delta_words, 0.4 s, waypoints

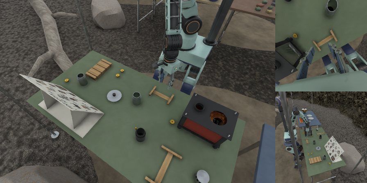R 163 688 585, 1 100 0, -62 1 78, 59. Base. Camera 866, 0 80 60, 100 0 0

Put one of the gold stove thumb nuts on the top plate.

R left 101 down 37 away 94 cw 11 close 1 B500500500
